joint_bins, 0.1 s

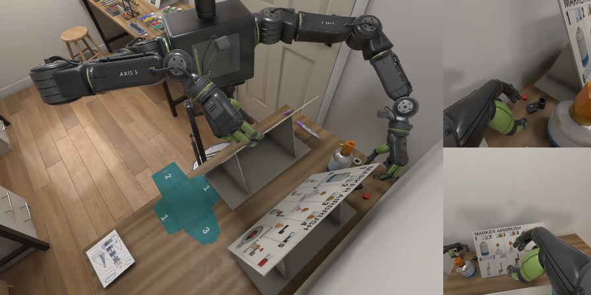R joints 119 43 -96 120 75 -54 107, 461 -14 382, 5 63 -77, 100 -8 0, 40, tips 15 19 124, 24 74 125, 6 74 125, -10 40 66, -21 39 60. L joints 81 67 -107 69 143 -34 -26, 547 400 77, -3 -47 -88, -100 9 -1, 41, tips 15 -18 125, 23 -75 125, 7 -75 125, -10 -40 66, -21 -39 59. Torso joints 434. Base. Camera 814 -165 825, -59 11 -80, 30 95 -9

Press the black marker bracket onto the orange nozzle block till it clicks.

128 128 128 128 128 128 128 106 128 128 128 128 128 128 128 128 128 128 128 128 128 128 128 115 123 142 121 125 125 129 109 128 128 128 128 128 128 128 128 128 128 128 128 128 128 128 129 128 128 128
